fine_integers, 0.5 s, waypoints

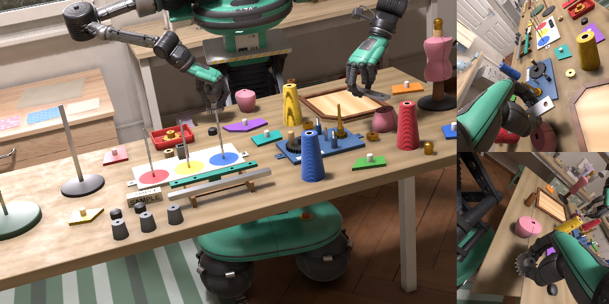R 313 -134 54, 0 0 -100, 9 100 0, 14, tips 15 32 124, 24 61 125, 7 61 125, -10 40 59, -21 40 54. L 558 238 108, 0 0 -100, -50 86 0, 20, tips 15 -28 124, 23 -63 125, 7 -64 125, -10 -43 56, -22 -41 51. Camera 2001 -187 671, -91 4 -42, 11 98 -14
31305,-13414,5367,-1451,-31355,3,1437,1533,3168,12413,2365,6136,12509,658,6074,12491,-973,4014,5946,-2083,3999,5373,55848,23810,10758,8170,-30293,54,2024,1486,-2815,12374,2300,-6312,12517,670,-6366,12500,-1024,-4310,5605,-2182,-4136,5073

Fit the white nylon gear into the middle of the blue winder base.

31317,-13396,5639,-1449,-31341,3,25,1605,3878,12249,2292,5779,12332,638,5619,12307,-969,4157,5657,-2115,4095,5100,55850,23803,10776,8169,-30297,48,564,1846,-5512,11375,2124,-4913,12018,589,-5165,11999,-1059,-4260,5566,-2141,-4135,5067
